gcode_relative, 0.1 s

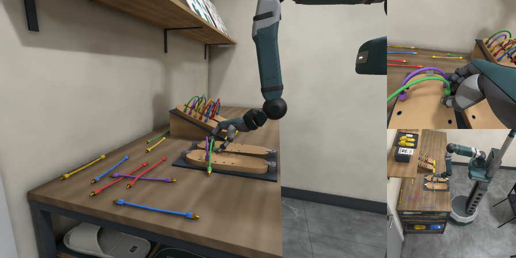R 531 110 45, 32 44 -84, 92 -37 16, 20, tips 15 30 124, 24 64 125, 6 66 125. Base. Camera 219 822 307, 48 -84 -25, -87 -50 1

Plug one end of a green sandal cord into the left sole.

G91 G1 X0.0 Y0.0 Z0.0 A0.0 B0.0 C0.0 S25.6
